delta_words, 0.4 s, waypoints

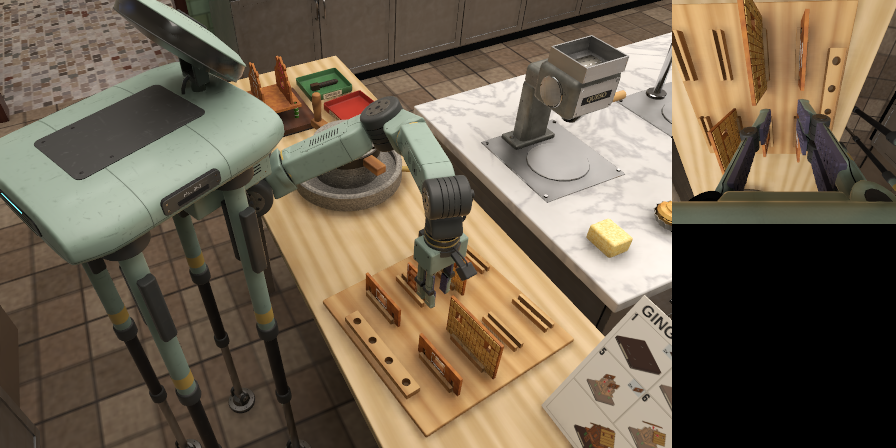R 156 863 710, 1 100 3, -86 2 -51, 33. Base. Camera 1045, -3 69 72, 100 5 0

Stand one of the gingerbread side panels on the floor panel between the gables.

R right 12 down 51 near 88 tipnear 1 ccw 1 B500500500
